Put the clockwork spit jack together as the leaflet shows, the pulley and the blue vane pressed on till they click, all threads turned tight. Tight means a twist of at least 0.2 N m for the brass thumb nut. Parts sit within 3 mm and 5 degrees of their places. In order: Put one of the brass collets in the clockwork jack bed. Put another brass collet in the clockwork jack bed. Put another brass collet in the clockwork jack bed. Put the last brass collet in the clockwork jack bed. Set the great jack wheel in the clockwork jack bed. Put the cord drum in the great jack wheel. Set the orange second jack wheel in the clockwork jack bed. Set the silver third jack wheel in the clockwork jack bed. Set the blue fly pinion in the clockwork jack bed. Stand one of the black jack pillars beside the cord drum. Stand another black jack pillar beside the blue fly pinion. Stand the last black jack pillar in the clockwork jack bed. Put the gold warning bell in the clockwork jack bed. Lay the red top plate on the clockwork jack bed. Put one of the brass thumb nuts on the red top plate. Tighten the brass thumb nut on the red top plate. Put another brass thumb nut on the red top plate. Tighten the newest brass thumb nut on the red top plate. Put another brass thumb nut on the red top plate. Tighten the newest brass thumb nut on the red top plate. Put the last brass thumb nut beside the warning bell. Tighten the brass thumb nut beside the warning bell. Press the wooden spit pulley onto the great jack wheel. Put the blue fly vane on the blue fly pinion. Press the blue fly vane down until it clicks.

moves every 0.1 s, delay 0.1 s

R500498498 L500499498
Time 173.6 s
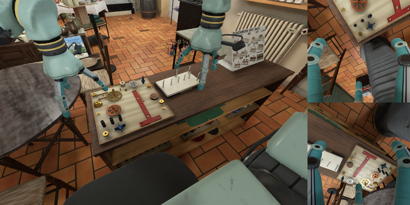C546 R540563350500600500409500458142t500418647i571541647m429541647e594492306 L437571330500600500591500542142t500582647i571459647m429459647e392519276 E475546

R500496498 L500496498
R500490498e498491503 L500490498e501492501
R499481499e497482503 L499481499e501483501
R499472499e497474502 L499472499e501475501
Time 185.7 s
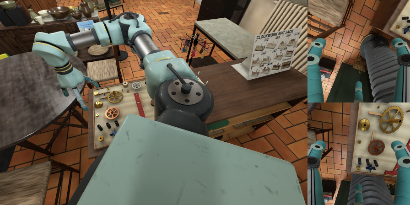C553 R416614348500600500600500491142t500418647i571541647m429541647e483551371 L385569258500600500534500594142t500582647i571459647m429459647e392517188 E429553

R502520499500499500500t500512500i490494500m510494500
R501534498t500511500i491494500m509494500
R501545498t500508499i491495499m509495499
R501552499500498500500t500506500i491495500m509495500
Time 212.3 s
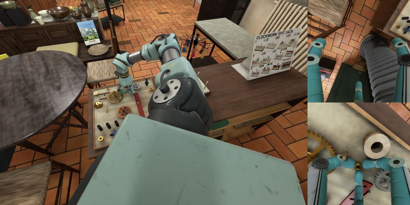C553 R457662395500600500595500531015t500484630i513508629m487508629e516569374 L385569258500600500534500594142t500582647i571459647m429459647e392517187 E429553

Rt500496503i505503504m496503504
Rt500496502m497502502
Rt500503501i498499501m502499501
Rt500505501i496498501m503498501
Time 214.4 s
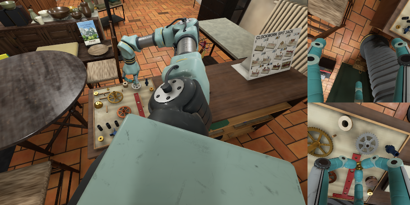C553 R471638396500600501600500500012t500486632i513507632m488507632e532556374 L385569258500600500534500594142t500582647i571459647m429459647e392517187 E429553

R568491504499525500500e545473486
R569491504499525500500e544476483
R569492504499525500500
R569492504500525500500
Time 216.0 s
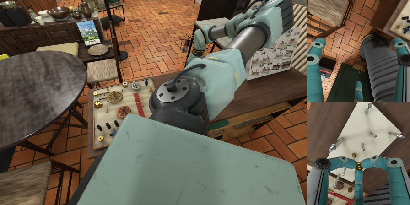C553 R560631403500600500540500408012t500486632i513507632m488507632e578534346 L384569258500600500534500594142t500582647i571459647m429459647e391517188 E429553

R509519500501508499500
hold
hold
hold
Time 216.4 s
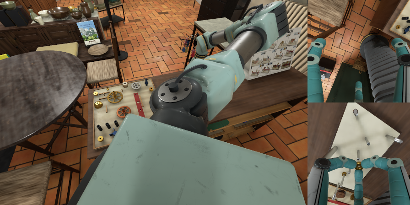C553 R564638403500600500532500405012t500486632i513507632m488507632e579538346 L384569258500600500534500594142t500582647i571459647m429459647e391517187 E429553

hold
R499506499
R498514499
R498517500
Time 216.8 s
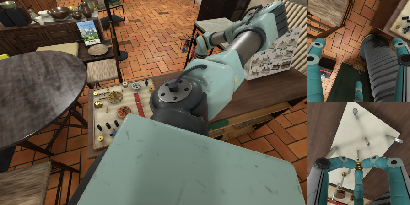C553 R564639403500600500532500405012t500486632i513507632m488507632e578538347 L384569258500600500534500594142t500582647i571459647m429459647e391517188 E429553

R500515500
R501516499
R500520498t500503498i493496495
R500525498
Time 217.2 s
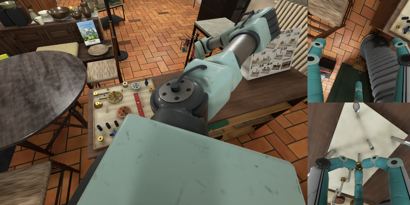C553 R563645403500600500532500405012t500486632i513507632m488507632e577542349 L384569258500600500534500594142t500582647i571459647m429459647e391517187 E429553

R500528499e494523508
R500526499e494523508
R500520499e494517507
R500511499
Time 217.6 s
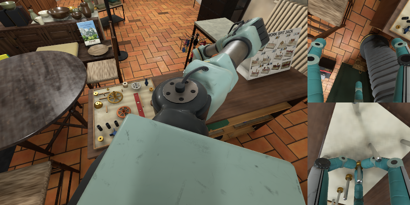C553 R563655403500600500532500405012t500486632i513507632m488507632e575548351 L384569258500600500534500594142t500582647i571459647m429459647e391517187 E429553

R500504499
hold
hold
hold
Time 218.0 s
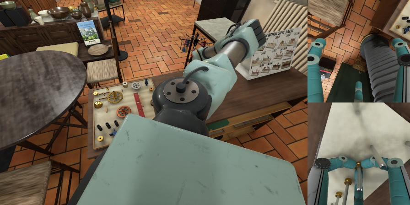C553 R563657403500600500532500405012t500486632i513507632m488507631e574550352 L384569258500600500534500594142t500582647i571459647m429459647e391517188 E429553

Rt500503499i495497497m504498498
Rt500501500i498499499m501499499
Rt500499500i501500500m499500500
Rt500498500i502501500m498501500
Rt500496500i503502500m497502500
Rt500495500i503502500m496502500
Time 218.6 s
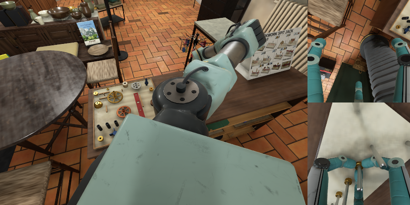C553 R563657403500600500532500405015t500485632i514507632m487507632e574550352 L384569258500600500534500594142t500582647i571459647m429459647e391517188 E429553

R501499499t500494501i505503501m494503501
Rt500494501i505503501m494504501
Rt500495501i504503501
Ri503503501m496503501
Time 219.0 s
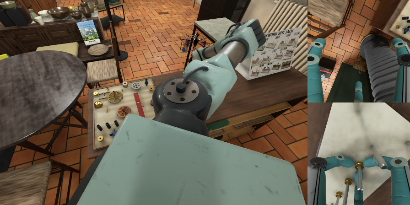C553 R563657403500600500532500405025t500479632i518510632m482510632e574550352 L384569258500600500534500594142t500582647i571459647m429459647e391517188 E429553

R501497499t500498501
R501485499m498501501
R501469498t500502500i499500500m501500500
R501452498t500506498i494496497m506497497
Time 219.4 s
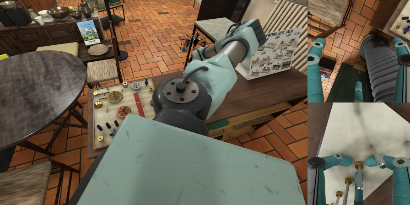C553 R563656403500600500532500405033t500476633i521512632m479512632e575549352 L384569258500600500534500594142t500582647i571459647m429459647e391517188 E429553

R500442498t500502500i498499500m502499500e510467487
R498443499t500503499i497498499m503498499e508470488
R494450499t500498501i502501502m499500502
R483464499
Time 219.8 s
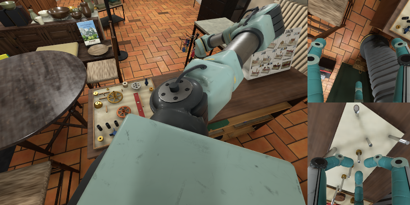C553 R563639403501600501532500405025t500479632i518510632m482511631e578538347 L384569258500600500534500594142t500582647i571459647m429459647e391517187 E429553

R471476498499500501500
R458489498i501500500
R450498498
R442505497500499500500e479506521
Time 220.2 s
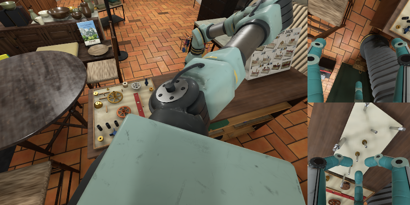C553 R554629403500600500532500405028t500478633i519511633m481511633e577532347 L384569258500600500534500594142t500582647i571459647m429459647e391517188 E429553

R437507497e476510523
R434507497e473514525
R433507497
R433508497500499501500
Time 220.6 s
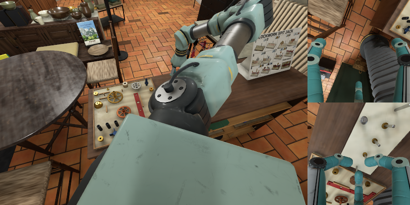C553 R533631403500600500533500405028t500478633i519511633m481511633e569534355 L384569258500600500534500594142t500582647i571459647m429459647e391517188 E429553

R433508497
R434508497
R433507496
R434507497500499500500
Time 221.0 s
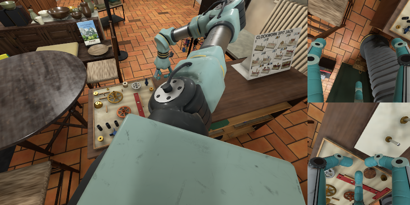C553 R510635402500600500533500406028t500478633i519511633m481511633e558540364 L385569258500600500534500594142t500582647i571459647m429459647e391517187 E429553

R433507497
R434507497
R433508497
R433508497
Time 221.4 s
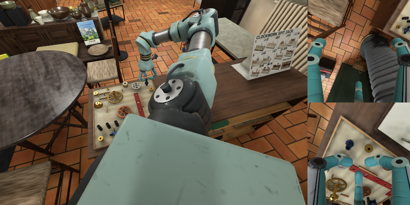C553 R487638402500600499534499406028t500478633i519511633m481511633e543549371 L385569258500600500534500594142t500582647i571459647m429459647e391517187 E429553

R433507497501499500500
R434507497e442525506
R434507496e438522503
R433506497501499501500
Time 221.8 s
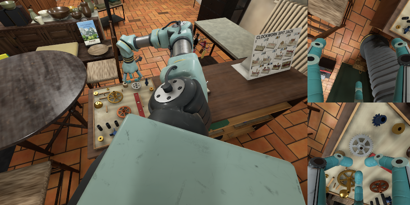C553 R463641401500600499535499406028t500478633i519511633m481511633e525559375 L385569258500600500534500594142t500582647i571459647m429459647e391517187 E429553

R433506497
R435507497
R438507496
R446509496
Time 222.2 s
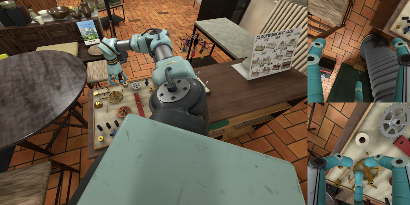C553 R440644401500600500536500407028t500478633i519511633m481511633e503566374 L385569258500600500534500594142t500582647i571459647m429459647e392517187 E429553

R456510497
R471516498501499500500
R483520498
R493517498
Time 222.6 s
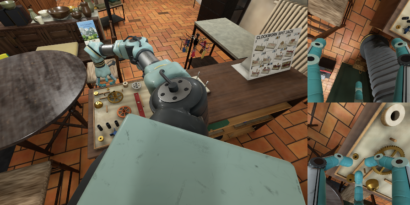C553 R423648401500600500536500407028t500478633i519511633m481511633e484570369 L385569258500600500534500594142t500582647i571459647m429459647e392517187 E429553

hold
hold
hold
hold
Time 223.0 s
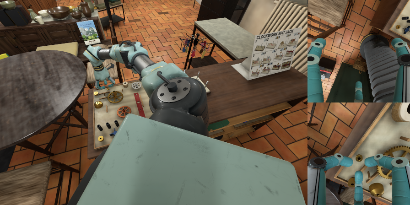C553 R421653401500600500537500407028t500478633i519511633m481511633e480573366 L385569258500600500534500594142t500582647i571459647m429459647e392517187 E429553

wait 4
R502499498t500505500i496498500m505497500
R502502498
R501504498t500505500i496498500
R501505498t500504500i496498500m504498500
